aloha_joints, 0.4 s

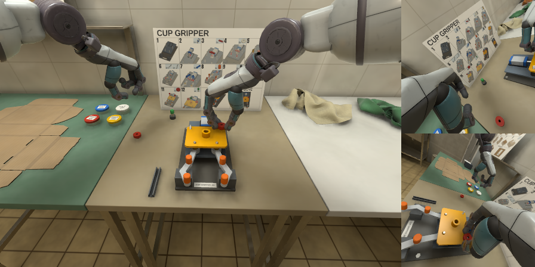R joints 164 38 -129 109 123 -33 -12, 720 -49 93, -1 0 -100, 46 89 -1, 15, tips 22 39 153, 34 74 154, 9 75 155. L joints -25 126 64 99 98 -50 14, 823 246 124, 0 0 -100, -87 50 0, 8, tips 24 -38 133, 26 -78 136, 8 -54 93. Torso joints 278. Base. Camera 265 1 391, 80 2 -60, 2 -100 0
[-0.431, 2.194, 1.115, 1.726, 1.708, -0.865, 0.236, 0.06, 0.024, -0.038, 0.133, 0.026, -0.078, 0.136, 0.008, -0.054, 0.093, 2.862, 0.669, -2.259, 1.894, 2.143, -0.584, -0.217, 0.13, 0.022, 0.039, 0.153, 0.034, 0.074, 0.154, 0.009, 0.075, 0.155, 0.278, 0.000, 0.000, 0.000]

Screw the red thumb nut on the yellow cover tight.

[-0.429, 2.194, 1.115, 1.728, 1.707, -0.866, 0.238, 0.06, 0.024, -0.038, 0.134, 0.026, -0.078, 0.135, 0.008, -0.054, 0.093, 2.974, 0.611, -2.361, 2.003, 1.672, -0.529, 0.606, 0.00, 0.023, 0.058, 0.147, 0.032, 0.066, 0.151, 0.008, 0.066, 0.151, 0.277, 0.000, 0.000, 0.000]
